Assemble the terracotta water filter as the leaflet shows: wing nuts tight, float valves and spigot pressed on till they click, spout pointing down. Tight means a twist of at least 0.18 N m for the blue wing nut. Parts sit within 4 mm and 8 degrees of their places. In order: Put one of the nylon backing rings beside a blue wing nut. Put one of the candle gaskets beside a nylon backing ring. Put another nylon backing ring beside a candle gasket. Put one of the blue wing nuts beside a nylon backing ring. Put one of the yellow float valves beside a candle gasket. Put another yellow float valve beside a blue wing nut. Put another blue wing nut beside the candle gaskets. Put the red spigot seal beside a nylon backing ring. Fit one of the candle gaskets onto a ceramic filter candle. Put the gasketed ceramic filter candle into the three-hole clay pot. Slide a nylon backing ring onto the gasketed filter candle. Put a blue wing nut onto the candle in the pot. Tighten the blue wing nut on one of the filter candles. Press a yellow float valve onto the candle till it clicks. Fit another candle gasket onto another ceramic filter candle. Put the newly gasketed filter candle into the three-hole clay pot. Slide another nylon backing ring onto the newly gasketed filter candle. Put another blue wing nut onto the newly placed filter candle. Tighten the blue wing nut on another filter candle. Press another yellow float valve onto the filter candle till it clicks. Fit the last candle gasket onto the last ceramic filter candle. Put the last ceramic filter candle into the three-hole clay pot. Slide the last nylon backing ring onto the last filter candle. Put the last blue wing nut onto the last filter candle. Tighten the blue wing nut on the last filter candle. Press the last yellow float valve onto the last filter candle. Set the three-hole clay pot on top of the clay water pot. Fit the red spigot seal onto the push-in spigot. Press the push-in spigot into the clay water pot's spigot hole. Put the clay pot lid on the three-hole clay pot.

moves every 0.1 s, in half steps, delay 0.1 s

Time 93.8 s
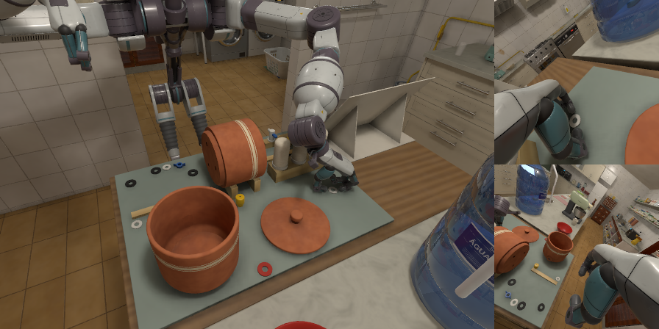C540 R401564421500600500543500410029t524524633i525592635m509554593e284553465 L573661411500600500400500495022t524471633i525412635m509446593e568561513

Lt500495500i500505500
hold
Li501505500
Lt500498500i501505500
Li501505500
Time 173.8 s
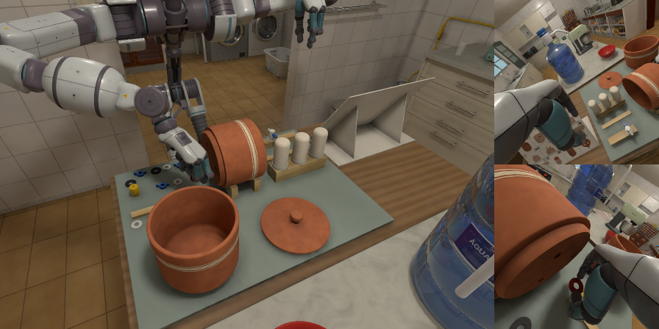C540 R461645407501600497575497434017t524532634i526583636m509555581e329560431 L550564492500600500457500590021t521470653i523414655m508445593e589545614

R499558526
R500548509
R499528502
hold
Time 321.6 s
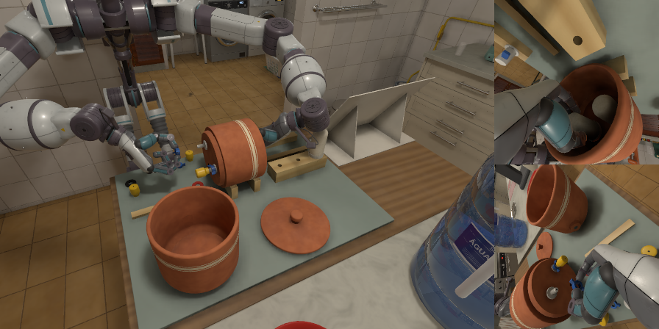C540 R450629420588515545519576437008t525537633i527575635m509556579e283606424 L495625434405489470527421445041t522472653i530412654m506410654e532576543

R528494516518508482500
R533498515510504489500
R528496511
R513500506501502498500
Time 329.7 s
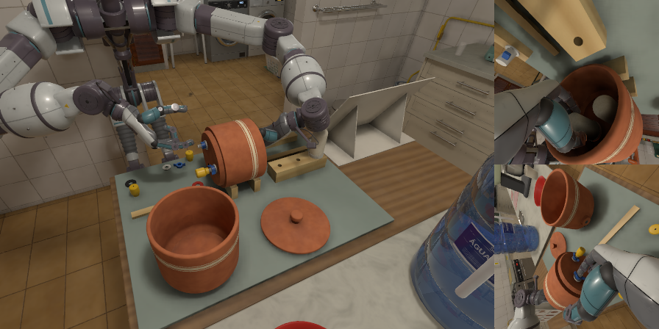C540 R455608426592506538519579442053t521508653i521608655m509554592e288606423 L495625434405489470527421445041t522472653i530412654m506410654e532576543

R534506512
R525510499
R516512485 L499498502
R512518479
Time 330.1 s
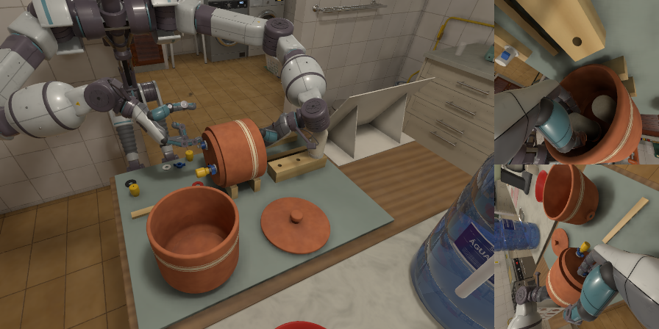C540 R462609428592506539519579442053t521508653i521608655m509554592e295608422 L495625433405488470527421445041t522472653i530412654m506410654e532576543

R510522478
R507530486
R503534493i500504500e498508504
R498534504
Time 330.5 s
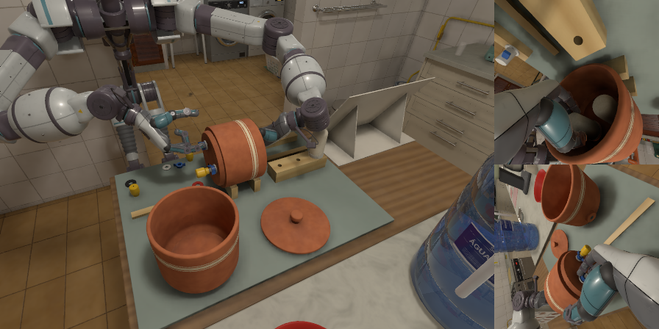C540 R463613424592506539519579442052t521508653i522605655m509554592e296610422 L495625434405489470527421445041t522472653i530412654m506410654e532576543

R494528513
R490522522i499503499
R489516528i499503499
R488506530
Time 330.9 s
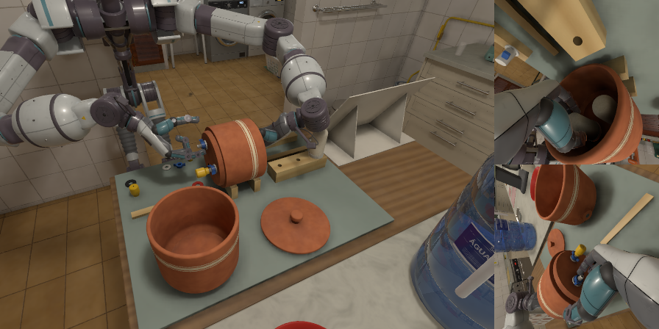C540 R463619426592506539519579442053t521508653i522608655m509554592e295613424 L495625434405489470527421445041t523472653i530412654m506410654e532576543

R487496532
R489484528
R492478523
R494470513i499497501e499484493
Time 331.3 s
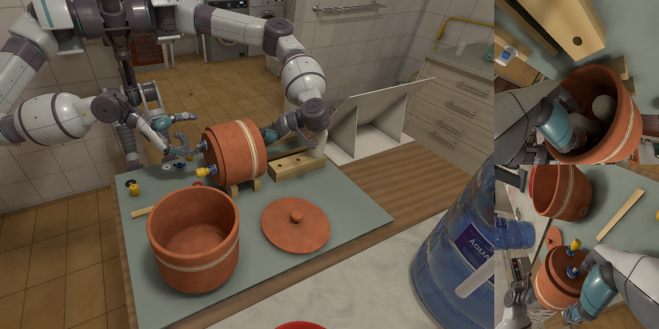C540 R460619432592506538519579442055t521508653i521612654m509554592e293615425 L495625434405489470527421445041t523472653i530412654m506410654e532576543

R497466505e501478489
R502466496i500495501
R506472487i501494500
R510476478i502495500
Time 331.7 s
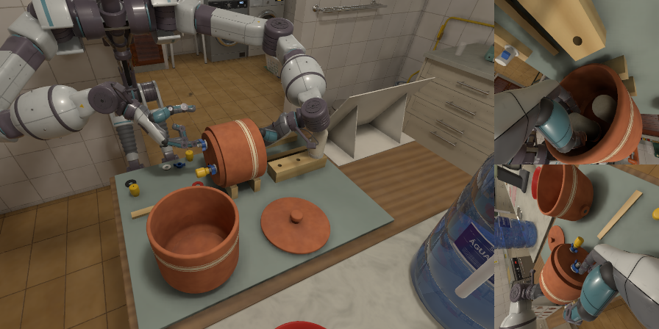C540 R460613433592506538519580442055t521508653i520611655m509554592e293611424 L495625434405488470527421445041t522472653i530412654m506410654e532576543

R513482473i502496500
R514496471i501499500
R515504469i501500500
R513514473i501502500
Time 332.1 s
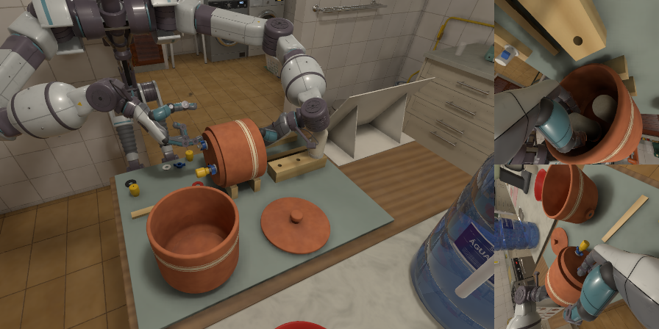C540 R462609429592506539519580443052t521508653i521605654m509554592e295609422 L495625434405488470527421445041t522472653i530412654m506410654e532576543

R510524478i501503500
R506530487i501504500e501506503 Lt501472493
R503532495i501505500
R497532505i500505500
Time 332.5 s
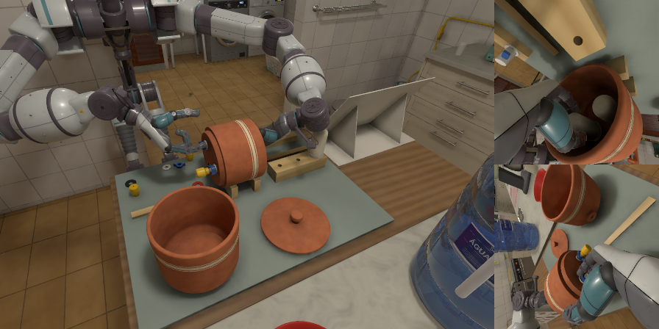C540 R464613424592506539519579442051t521508654i522605655m509554592e297610422 L495625434405488470527421445041t522472653i530412654m506410654e532576543

R493532514i499504500
R490524522i499504500 Lt502473493i499517496m500510497
R488514525
R488504530i498502500 Lt502474493
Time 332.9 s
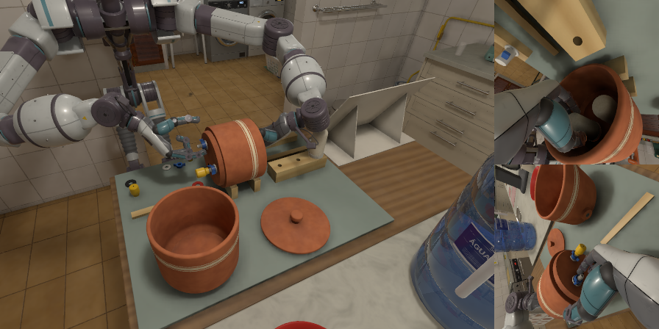C540 R463619426592506539519579442053t521508654i523609655m509554592e295613424 L495625434405489470527421445041t522472653i530412654m506410654e532576543

R488496530
R489486528i498499500e491494500
R492478523i499497500
R495470515i499496500
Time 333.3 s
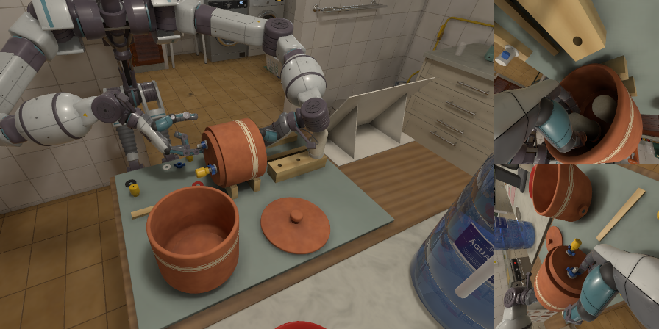C540 R461619432592506538519579442055t521508653i521613655m509554592e293615425 L495625434405489470527421445041t522472653i530412654m506410654e532576543

R497468505i500495500
R502466496i500495500
R506470487i501495500
R509476480i501496500
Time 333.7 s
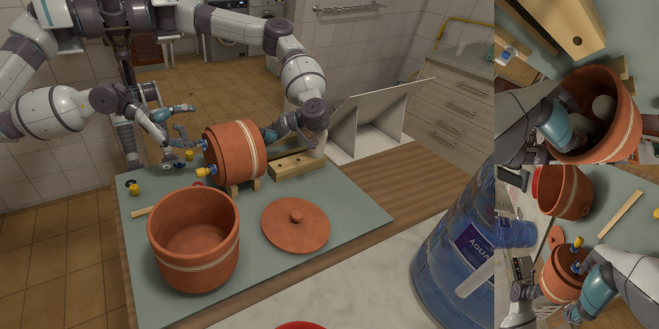C540 R460613434592506538519580442054t521508653i520610654m509554592e293612424 L495625434405488470527421445041t522472653i530412654m506410654e532576543

R513484473i502497500
R514494471e511486492
R514504471i502499500
R512514475i502501500
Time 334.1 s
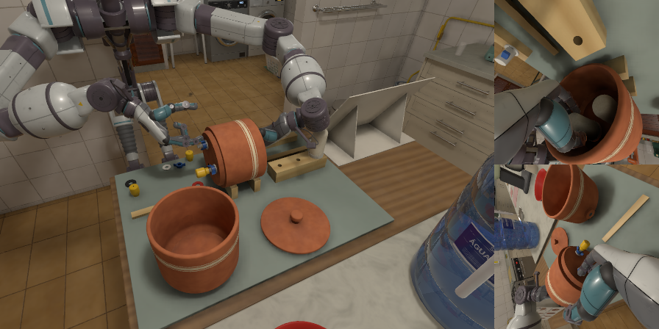C540 R462609429592506539519580443052t521508653i521605654m509554592e296610422 L495625434405488470527421445041t522472653i530412654m506410654e532576543

R510524478i501502500
R507530486i501504501
R503532493
R498534504i500506500
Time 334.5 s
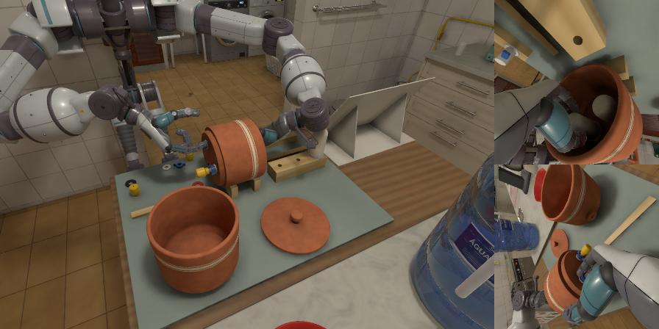C540 R464613425592506539519579442051t521508654i523604655m509554592e297610422 L495625434405488470527421445041t522472653i530412654m506410654e532576543

R494530513
R490524522i498504499
R489516528e488508506
R487506532i498503500
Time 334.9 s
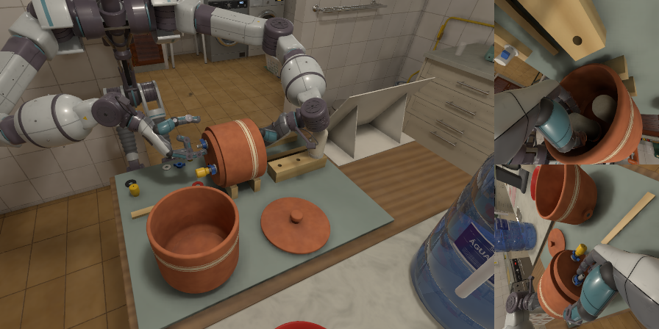C540 R463619426592506539519579442053t521508654i523608655m509554592e296614424 L495625434405489470527421445041t522472653i530412654m506410654e532576543

R488494530i498501500
R489486528
R491478524i498497500
R495470515i499496500
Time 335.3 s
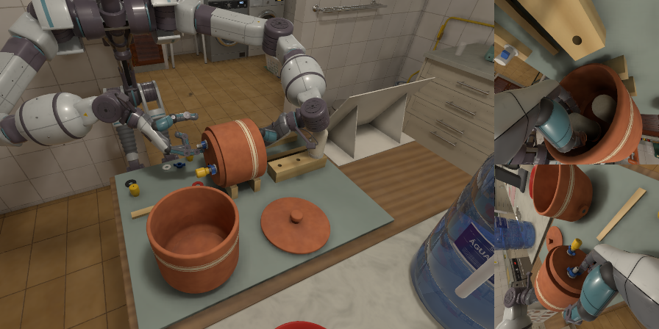C540 R461619432592506538519579442055t521508654i521613654m509554592e294615425 L495625433405489470527421445041t522472653i530412654m506410654e532576543

R499466506i499495500
R504468497i500494500
R507470490i501494500e508478488
R505480489i502494501
